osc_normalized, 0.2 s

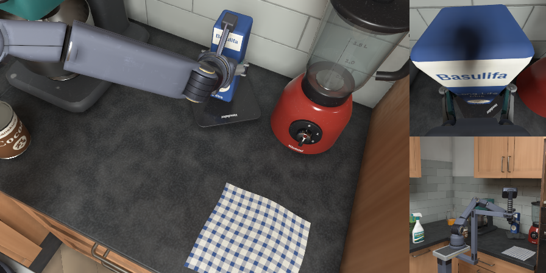R 723 -178 1094, 85 6 -52, 7 -100 0, 67. Camera 204 -325 1595, 52 18 -84, 42 -91 7

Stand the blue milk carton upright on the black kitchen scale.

[0.023, -0.005, -0.075, 0.009, -0.052, -0.014, -0.29]
